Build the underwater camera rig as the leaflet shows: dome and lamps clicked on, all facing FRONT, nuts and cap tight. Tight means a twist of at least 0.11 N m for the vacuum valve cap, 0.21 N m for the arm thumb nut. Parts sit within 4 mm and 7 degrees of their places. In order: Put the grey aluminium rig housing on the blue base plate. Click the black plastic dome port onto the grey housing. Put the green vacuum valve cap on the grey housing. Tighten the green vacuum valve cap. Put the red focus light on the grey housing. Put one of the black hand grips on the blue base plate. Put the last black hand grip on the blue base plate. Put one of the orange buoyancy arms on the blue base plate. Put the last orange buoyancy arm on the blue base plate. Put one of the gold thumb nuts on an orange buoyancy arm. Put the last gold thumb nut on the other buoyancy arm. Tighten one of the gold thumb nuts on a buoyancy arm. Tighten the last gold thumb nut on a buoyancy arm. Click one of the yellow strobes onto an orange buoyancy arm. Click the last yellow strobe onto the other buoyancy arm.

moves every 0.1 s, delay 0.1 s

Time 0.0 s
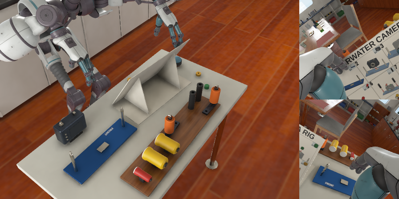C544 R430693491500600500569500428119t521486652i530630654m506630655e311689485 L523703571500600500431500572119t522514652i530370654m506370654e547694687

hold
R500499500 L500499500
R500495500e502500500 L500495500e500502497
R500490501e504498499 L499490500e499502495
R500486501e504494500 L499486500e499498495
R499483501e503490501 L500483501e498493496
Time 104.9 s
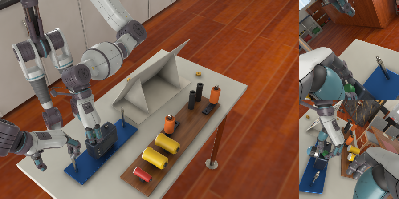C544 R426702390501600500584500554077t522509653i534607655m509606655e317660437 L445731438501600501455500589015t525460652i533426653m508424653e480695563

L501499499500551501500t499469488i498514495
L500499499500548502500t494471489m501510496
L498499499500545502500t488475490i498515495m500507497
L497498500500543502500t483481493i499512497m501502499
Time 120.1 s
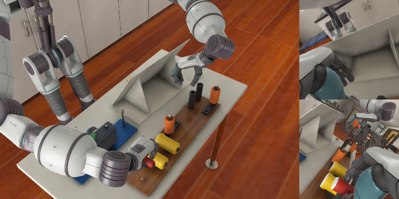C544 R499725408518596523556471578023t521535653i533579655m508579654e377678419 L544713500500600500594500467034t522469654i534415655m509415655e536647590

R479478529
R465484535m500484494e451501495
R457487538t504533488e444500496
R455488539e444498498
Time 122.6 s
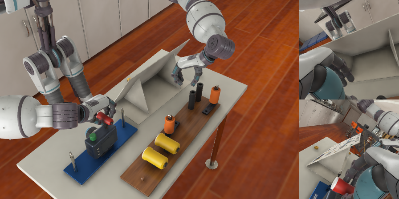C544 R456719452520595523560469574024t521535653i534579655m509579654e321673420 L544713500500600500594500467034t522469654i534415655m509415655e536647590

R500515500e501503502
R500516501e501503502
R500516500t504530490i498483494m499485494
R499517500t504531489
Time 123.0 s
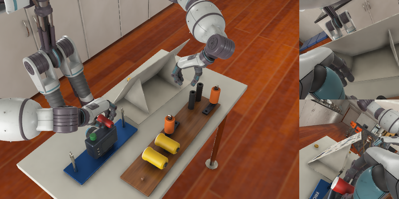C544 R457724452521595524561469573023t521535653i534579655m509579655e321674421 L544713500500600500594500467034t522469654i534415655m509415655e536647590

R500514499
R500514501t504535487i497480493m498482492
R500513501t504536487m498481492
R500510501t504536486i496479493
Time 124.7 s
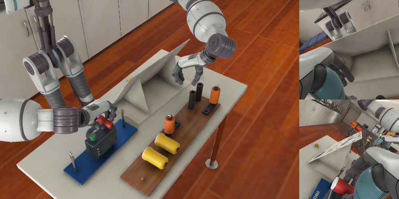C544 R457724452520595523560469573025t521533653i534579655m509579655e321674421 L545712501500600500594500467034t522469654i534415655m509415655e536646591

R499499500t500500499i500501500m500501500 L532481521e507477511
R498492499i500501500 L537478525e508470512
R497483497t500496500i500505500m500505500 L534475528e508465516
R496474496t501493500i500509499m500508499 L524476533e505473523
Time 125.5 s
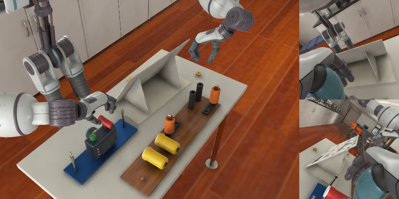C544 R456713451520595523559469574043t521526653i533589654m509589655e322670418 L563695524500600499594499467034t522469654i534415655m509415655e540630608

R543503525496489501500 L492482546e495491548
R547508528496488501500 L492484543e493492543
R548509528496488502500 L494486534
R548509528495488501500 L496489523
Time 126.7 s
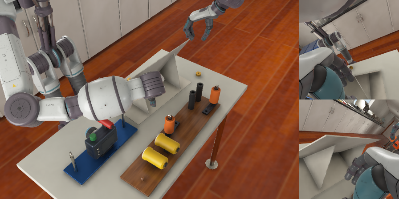C544 R510720483506599513517486598042t521527653i533589654m509589655e398684430 L558686549500600500594500467034t522469654i534415655m509415655e536625634

R548509530495488500500
R548509529495488500500
R547510529495488501500e561480539
R547509529495488501500e560476543
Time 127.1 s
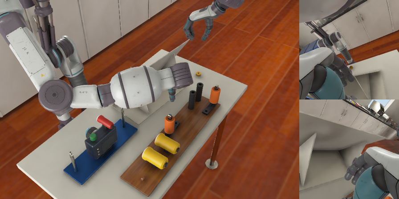C544 R529724494503600508500492600042t521527653i533589654m509589655e424680443 L558686549500600500594500467034t522469654i534415655m509415655e536625634

R545509528495488500500e557475547
R542509527495489500500e552473549
R534507521496491500500e542472541
R523504514497494499500e529476528
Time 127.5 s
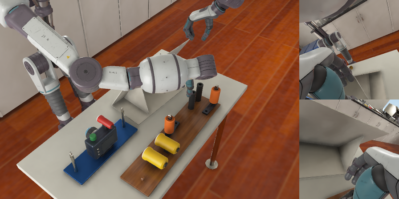C544 R547728505500600502483498599042t521527653i533589654m509589655e447670462 L558686549500600500594500467034t522469654i534415655m509415655e536625634

R512502506e514486514
Re505494505
hold
hold
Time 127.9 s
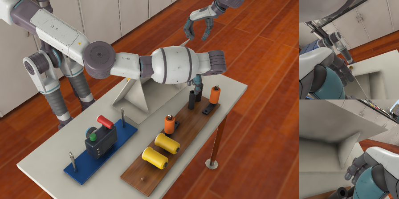C544 R554729509500600500478500598042t521527653i533589654m509589655e455663471 L558686549500600500594500467034t522469654i534415655m509415655e536625634

R500501500500500500500
hold
hold
hold
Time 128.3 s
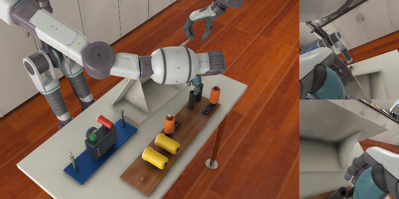C544 R554730509500600500478500598042t521527653i533589654m509589655e455663470 L558686549500600500594500467034t522469654i534415655m509415655e536625634

R500503500
R500507500e501499499
R500514500e502497499
R500519499e503496500
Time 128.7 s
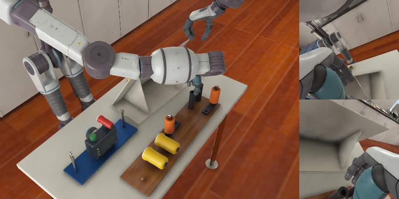C544 R554731509500600500478500598042t521527653i533589654m509589655e455663471 L558686549500600500594500467034t522469654i534415655m509415655e536625634

R500519500e503496503
R500516500e503496503
R500511500e503496502
R500507499e502497500 L500500500
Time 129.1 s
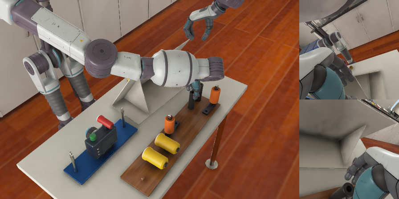C544 R554738509500600500478500598042t521527653i533589654m509589655e457661471 L558686549500600500594500467034t522469654i534415655m509415655e536625634

Re501498500
hold
hold
hold
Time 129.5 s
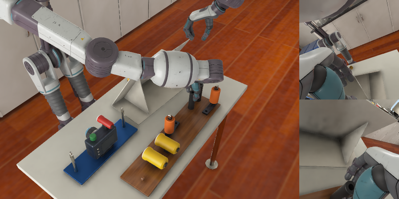C544 R554740509500600500478500598042t521527653i533589654m509589655e457660472 L558686549500600500594500467034t522469654i534415655m509415655e536625634

hold
Rt500503500i500497500m500496500 Lt500502500i500498500m500497500
Rt500507500i500494500m500493500 Lt500504500i500496500m500495500
Rt500510500i500491500m500490500
Rt500510500i500490500m500495500
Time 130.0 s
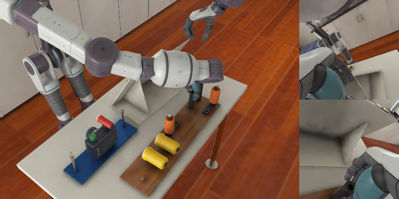C544 R554740509500600500478500598037t521529653i533586654m509586655e457660472 L558686549500600500594500467037t522471654i534413655m509413655e536625634

Rt500504500i500496500m500494500
Rt500499500i500501500m500499500
Rt502513496i499494498m500493497
Rt503528490i498487496m499488494
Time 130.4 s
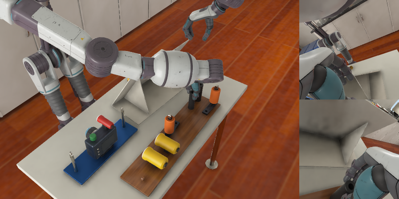C544 R554740509500600500478500598025t521534654i534581655m509579655e457660472 L558686549500600500594500467042t522473654i534411655m509411655e536625634

Rt503530489i498486495m499487494
Rt502525492i498486496m499488496
R500497500
R500494500
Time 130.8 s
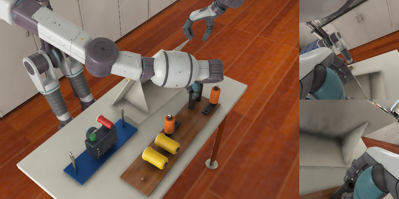C544 R554740509500600500478500598021t522538652i533581654m508578654e457660472 L558686549500600500594500467042t522473654i534411655m509411655e536625634

R500486500
R500478500
R500468499
R498461499t502527491i498485495m500488495e497482481
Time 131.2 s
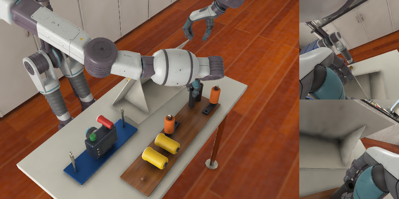C544 R554735509501600500478501598021t522538653i533580654m508578654e457659469 L558686549500600500594500467042t522473654i534411655m509411655e536625634

R493459495500501500500t503530489i498483495m500486494e493478472 L500503498500498500500
R486462486500502500500t503533487i498481494m499485493e486481464 L501507495500494500500
R476469477501503501500t503532488i498482494m499485493e476490457 L502516489500487500500
R467477469501504501500e467496451 L504526482500479500500
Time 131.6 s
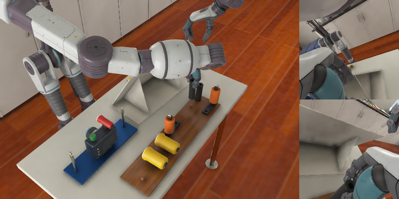C544 R551719507501600499479502598020t522538652i534580655m509577654e454651458 L559687548500600500596500470042t522473654i534411655m509411655e536626633

R462481464501505501500t503531488m500486494e460498449 L505535477500472500500
R461482462501505500500t503530489i498483494e458497451 L506538474500467500500
R461482463501505500500t502529490i498484495m499487495e457496456 L506540473499465500500
R460484463501505501500e457496459 L506541473499465499500
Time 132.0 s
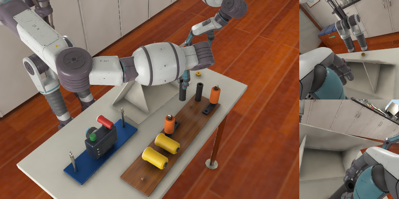C544 R539711495501600499485501599020t522538652i534580654m509577654e439649438 L560697541500600501600500500042t522473654i534411655m509410655e536631631

R460483463501505501500t502528490i497485495m499488495e456494463 L506541473499466499500
R460484463501505501500t502526491e455494466 L505542474498467499500
R460483463501505501500i498486495e455493468 L505539477498472499500
R460483463501505501500t502525491m500489495e454493471 L504537484498479499500
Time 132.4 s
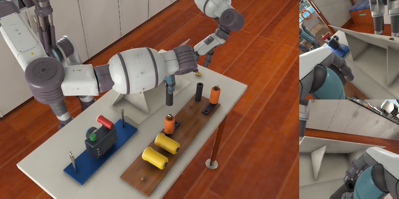C544 R521703479502600499492501600020t521538653i534580654m509578654e420647423 L563716528500600501586500551042t522473654i534411655m509410655e535638630

R460484463500505501500e454492473 L502531491498487499500
R460482462500505501500e453490476 L502519496
R460483463500505501500t503528490i497485495m499487494e453491479 L500510499499498499500
R460484463501505501500e453491481 L500504500
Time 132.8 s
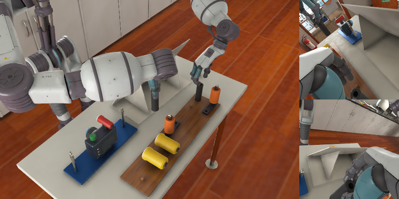C544 R505696464502600499499501600020t521538652i534580654m509578654e401643411 L564728524500600500574500568042t522473654i534411655m509410655e534644630

R460484463501505501500t503530489i497484495e453490483
R460484463500505501500e453489485
R460485464500505501500e453490488 L500500500
R459489466500505501500e453491491
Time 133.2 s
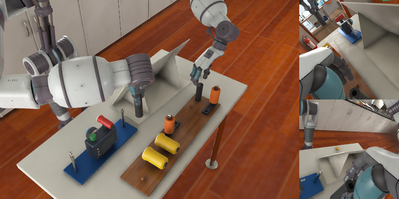C544 R489690450502600500507500600020t521538652i533580654m509577654e382640404 L564729524500600500573500568042t522473654i534411655m509410655e534644630

R457497470500505501500e451494493
R455504474500505501500e449496495
R453511477500505501500e447497497
R452514478501505501500e446497500
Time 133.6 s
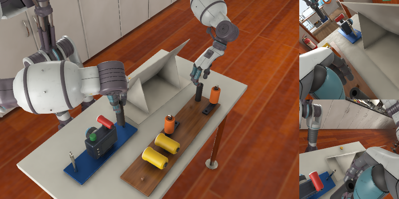C544 R471688437501600499514501599020t521538652i533580654m509577654e361637401 L564729524500600500573500568042t522473654i534411655m509410655e534644630

R451516479501505501500e446496503
R451517479500505500500e447495505
R451518479500505500500e448493507
R451518480500505500500
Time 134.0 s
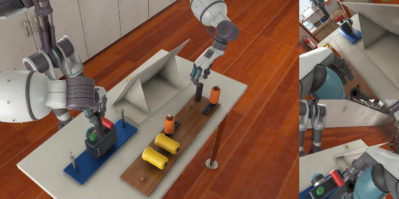C544 R452694429501600500521500598020t521538652i533580654m509577654e340635402 L564729523500600500573500568042t522473654i534411655m509410655e534644630

R453515480500505501500
R456514482500504501500
R465512485500503501500
R476508490500502500500
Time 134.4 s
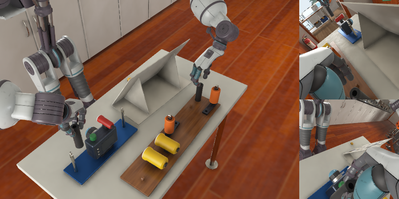C544 R433701421501600500527500596020t521538652i533580654m509577654e320632406 L564729524500600500573500568042t522473654i534411655m509410655e534644630

R488504495
R496502498500501501500
hold
hold
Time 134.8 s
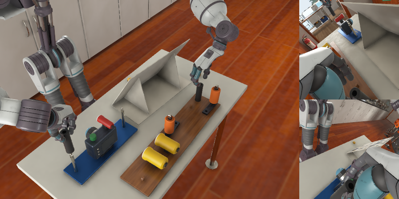C544 R426703418501600500529500596020t521538652i533580654m509577654e314630408 L564729524500600500573500568042t522473654i534411655m509410655e534644630

hold
R500501499501500500500 L499503500
R500502499502500500500 L500508500
R500504498502500501500 L500515500
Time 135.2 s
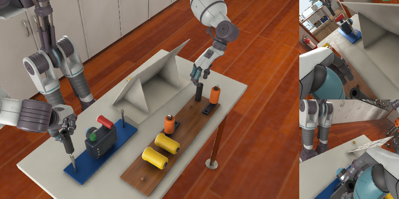C544 R426703418500600500530500595020t521538652i533580654m509577654e315630408 L564729524500600500573500568042t522473654i534411655m509410655e534644630

R500505498502500501500 L500519499
R500508498 L500520499
R500512500 L500518500
R500517500 L500511500
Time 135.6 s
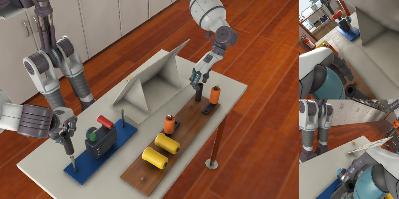C544 R426706417499600503530498595020t521538652i533580654m509577654e316632408 L564736523500600500573500568042t522473654i534411655m509410655e534648628

R500521500 L500505500e501500499
R500527500e505506499 L500502500e501498500
R500533500e506507499 Le501499500
R500537500
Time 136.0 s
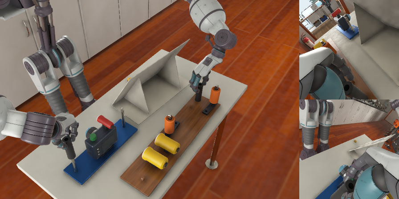C544 R426714417499600503530497595020t521538652i533580654m509577654e317634407 L564740523500600500573500568042t522473654i534411655m509410655e534649627

R500540500
R500540500
R500536499
R500528500
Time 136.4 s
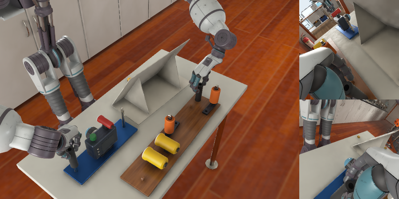C544 R426730417499600503530497595020t521538652i533580654m509577654e321639407 L564740523500600500573500568042t522473654i534411655m509410655e534648628

R499520500
R500511500
R500506500
hold
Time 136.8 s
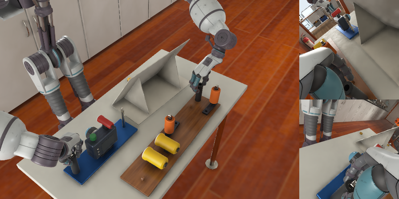C544 R426739417499600503530497595020t521538652i533580654m509577654e322643408 L564740523500600500573500568042t522473654i534411655m509410655e534648628

hold
Rt501515496i499491498m500493498 Lt500494500i500505500m500504500
Rt501500500i500499500m500499500 Lt500490500i500508500m500508500
Rt500499500i500501500m500501500 Lt500493500i500511500m500510500
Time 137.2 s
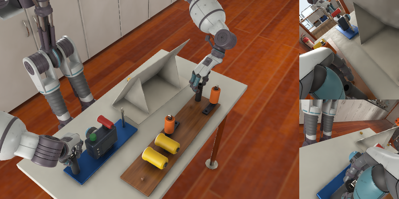C544 R426739417499600503530498595021t521537653i533580654m509578654e323643408 L564740524500600500573500568037t522470654i534413655m509412655e534648628

Lt500494500i500506500m500506500
Rt500500499i500501500m500501500 Lt500495500i500506500m500506500
Ri500501500m500501500 Lt500491498i499504499m500503499
Rt500496500i500505500m500506500 Lt502478493i498511497m500509496
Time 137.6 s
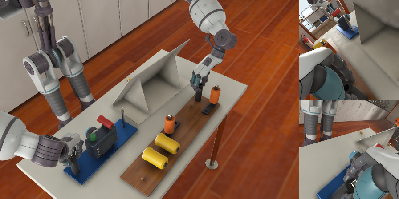C544 R426739417499600503530498595025t522535652i533582655m509579654e323643408 L564740523500600500573500568024t522465654i534421655m509420655e534648628

Rt500491501i500510500m500511500 Lt503468487i497515494m499513493
Rt500490501i500508500m500510500 Lt502475491i498513495m499511495
Rt500494500i500503500m500505500 Lt502476492i498515495m499512495
Rt500499500 Lt502473491i498517495m500514495
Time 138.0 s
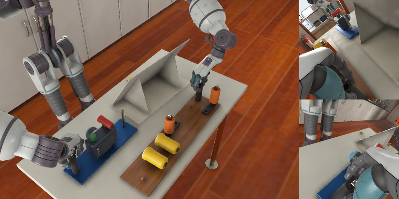C544 R426740417499600503530498595043t521527653i534591655m509589654e323643408 L564740523500600500573500568021t522462653i534421655m508421654e534649628

Lt502470489i497518494m500515494
L500498500
L500493500t502472490i497516495
R500499500 L499486499t502473491i498515495m500514495
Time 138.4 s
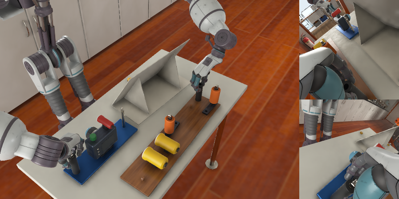C544 R426740417499600503530498595042t521527653i533589655m509590654e323643408 L564739523500600500573500568020t522462653i534422655m508421654e534648628

L497478497t502474491m500513495
R500497500 L491473491t502475492i497514496
R500494500 L482472481t501476492i497513496m499512495e503488498
R500486500 L473474472t501477493e504489492
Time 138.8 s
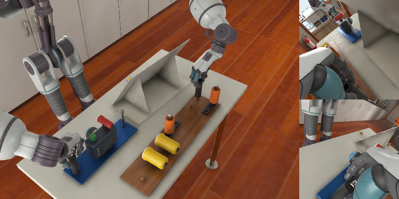C544 R426739417499600503530498595042t521527653i533589655m509590654e322643408 L562730521501600500573500568020t522462653i534422655m509421654e534646629

R500476499 L467476465t501478493i498513496m500511496e505491487
R500473499 L464477463500500501500i498512496e505494484
R500476500 L463477461t501479494e505494482
R500484500 L463476461m500510496e505494480
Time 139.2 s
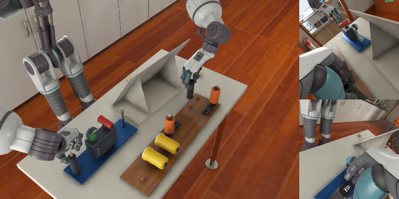C544 R426730417500600503530498595042t521527653i533589655m509590654e320640408 L548721507500600500573500568020t522462653i535422655m509421655e536642625

R500494501 L462478462t501480494e505494478
L460478465i498511497e504494480
R500501500 L458478470t501480494i498510497e503493483
L453479477t501481494e502493487
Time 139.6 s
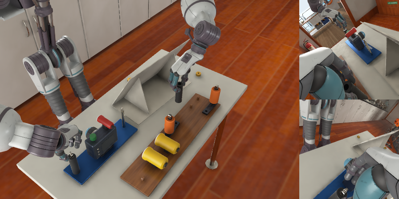C544 R426727417499600503530498595042t521527653i533589655m509590654e320639407 L533712493500600500573500568021t522463653i535422655m509421655e538639616

L449481484m500509497e502493491
L445481488t501481495e502493492
L445481489e502492490
L445481488e502492487
